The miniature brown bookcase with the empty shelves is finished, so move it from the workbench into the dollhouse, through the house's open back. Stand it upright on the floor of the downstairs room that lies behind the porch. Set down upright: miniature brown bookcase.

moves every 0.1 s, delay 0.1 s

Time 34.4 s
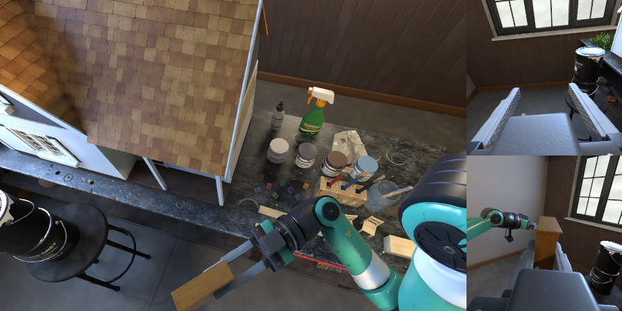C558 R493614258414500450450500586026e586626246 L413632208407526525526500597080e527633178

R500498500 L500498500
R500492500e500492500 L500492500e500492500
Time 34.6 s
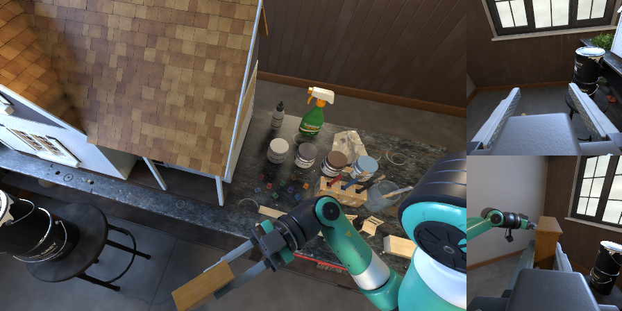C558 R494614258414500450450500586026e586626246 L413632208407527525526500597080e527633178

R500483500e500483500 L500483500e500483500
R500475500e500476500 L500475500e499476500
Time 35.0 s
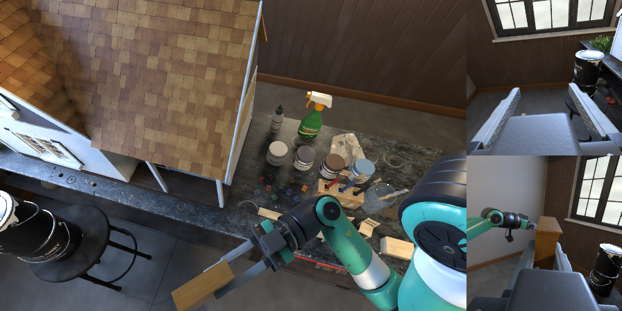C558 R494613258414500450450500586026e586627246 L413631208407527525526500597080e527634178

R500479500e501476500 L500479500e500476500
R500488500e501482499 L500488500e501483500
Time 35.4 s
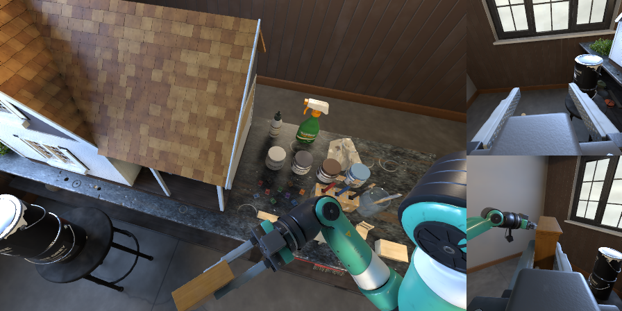C558 R494614258414500450450499586026e586627246 L413632208407527525526500597080e527633178

hold
hold
hold
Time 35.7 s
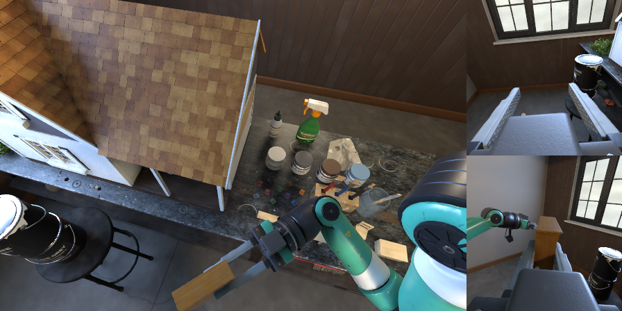C558 R494614258414500450450500586026e586626246 L413632208407527525526500597080e527633178

B499499501
B497496503
B495493505
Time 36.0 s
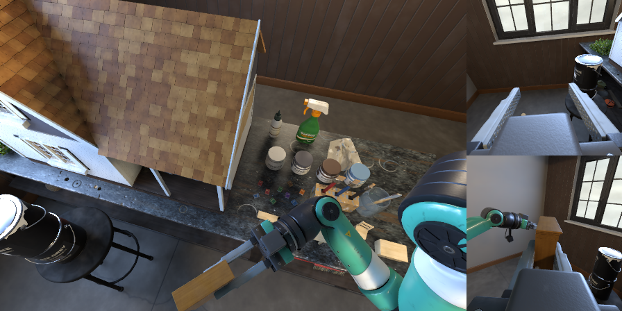C558 R494614258414500450450500586026e586626246 L413632208407526525526500597080e527633178

B493490508
B491487511
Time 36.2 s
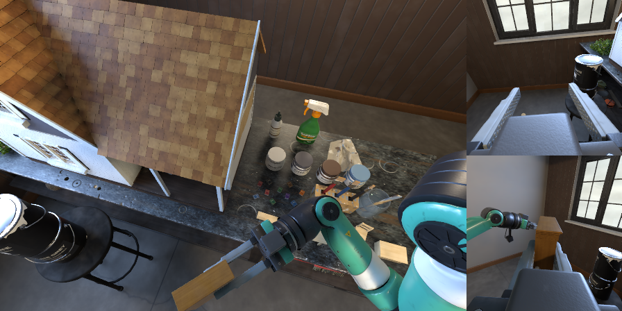C558 R494614258414500450450500586026e586626246 L413632208407527525526500597080e527633178

B488483513
B486480515
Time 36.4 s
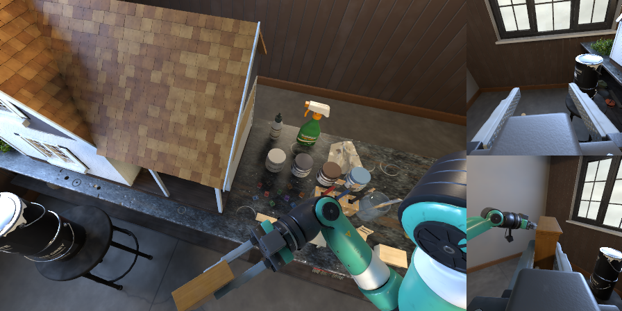C558 R493614258414500450450500586026e587626247 L413632208407527525526500597080e529633179

B484478518
B482475520
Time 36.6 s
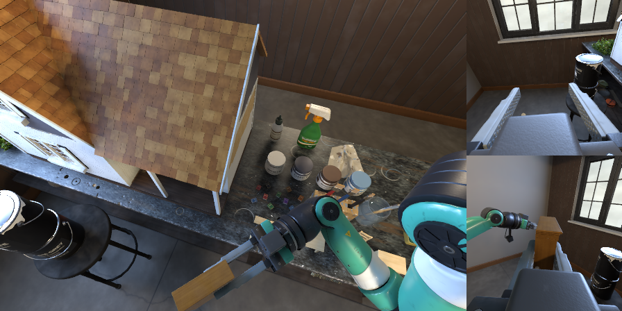C558 R494614258414500450450500586026e586626246 L413632208407527525526500597080e527633178

L500500500 B480472522
B478468525
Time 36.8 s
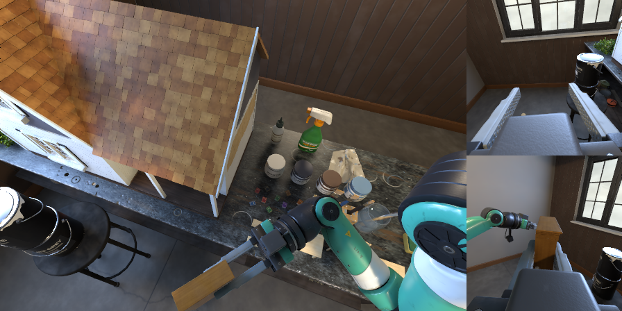C558 R493614258414500450450500586026e586626246 L413632208407527525526500597080e527633178

B477466527
B475463529
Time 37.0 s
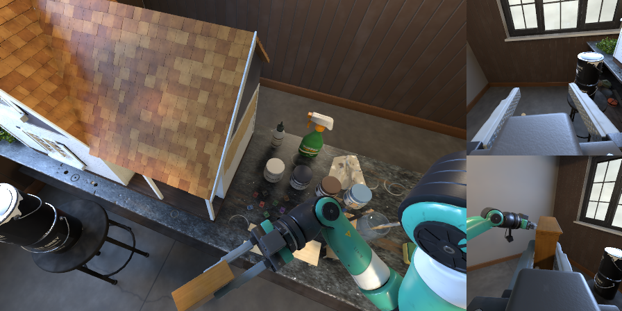C558 R493614258414500450450500586026e586626246 L413632208407527525526500597080e527633178

B473461531
B471458533
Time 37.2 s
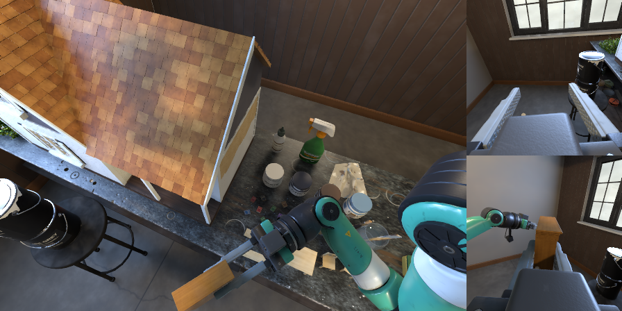C558 R493614258414500450450500586026e586626246 L413632208407527525526500597080e527633178

B470456534
B468454536
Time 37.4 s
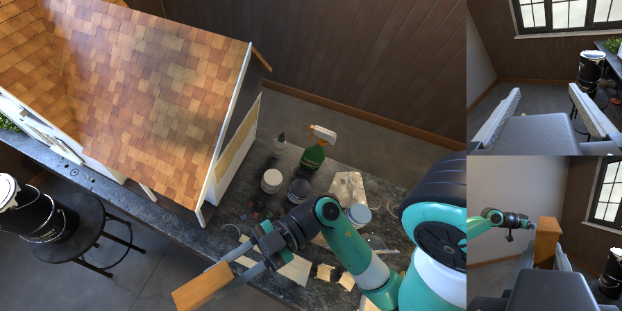C558 R494614258414500450450500586026e586626246 L413632208407527525526500597080e527633178

B467451538
B466449539
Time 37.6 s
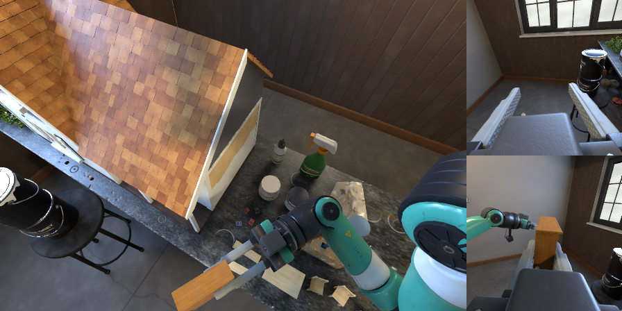C558 R493614258414500450450500586026e586626246 L413632208407527525526500597080e527633178

B465447541
B463446542
